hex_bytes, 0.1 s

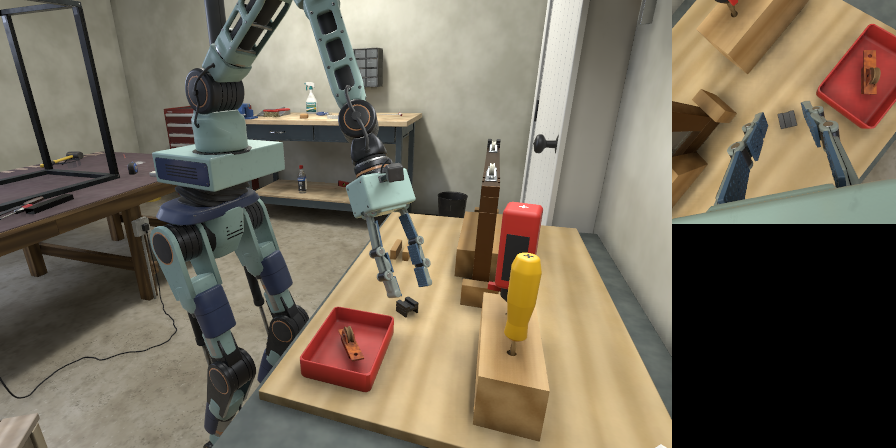R 109 322 595, 26 87 -42, -85 -1 -53, 55. Camera 398, -1 35 94, 100 3 0

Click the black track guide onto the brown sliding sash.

7E680182C8008008009AA
